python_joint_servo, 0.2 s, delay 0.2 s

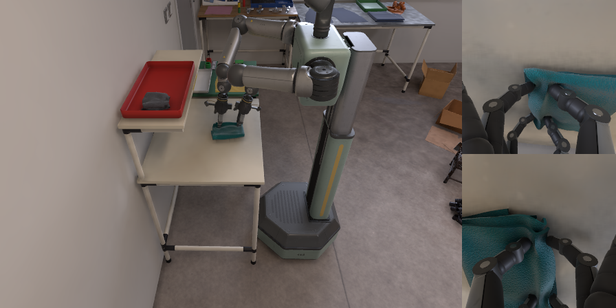R joints 94 31 -126 106 -49 -12 -114, 504 -146 22, 15 8 -98, 9 -99 -7, 20, tips 0 -21 144, 23 103 129, 0 17 147, -23 103 129. L joints 85 -20 -116 89 -70 -21 113, 394 -158 23, 31 -3 -95, -5 100 -4, 20, tips 0 24 142, 23 -103 129, 0 -14 147, -23 -102 130. Torso joints 768. Base. Camera 366 1243 1039, 4 -74 -67, -100 -3 -2
right.servo_j([1.640, 0.540, -2.193, 1.843, -0.861, -0.214, -1.994])
right.gripper.move(0.020)
right.move_thumb(0.000, -0.021, 0.144)
right.move_index(0.023, 0.103, 0.129)
right.move_middle(0.000, 0.017, 0.147)
right.move_ring(-0.023, 0.103, 0.129)
left.servo_j([1.488, -0.352, -2.031, 1.547, -1.219, -0.375, 1.975])
left.gripper.move(0.020)
left.move_thumb(0.000, 0.024, 0.142)
left.move_index(0.023, -0.103, 0.129)
left.move_middle(0.000, -0.014, 0.147)
left.move_ring(-0.023, -0.102, 0.130)
torso.move(0.768)
base.move(0.000, 0.000, 0.000)

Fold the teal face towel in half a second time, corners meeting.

right.servo_j([1.634, 0.506, -2.189, 1.829, -0.887, -0.219, -1.961])
right.gripper.move(0.000)
right.move_thumb(0.000, -0.015, 0.145)
right.move_middle(0.000, 0.009, 0.146)
left.servo_j([1.481, -0.317, -2.043, 1.587, -1.186, -0.405, 1.976])
left.move_thumb(0.000, 0.031, 0.145)
left.move_index(0.023, -0.102, 0.129)
left.move_middle(0.000, -0.006, 0.147)
left.move_ring(-0.023, -0.103, 0.129)
torso.move(0.767)
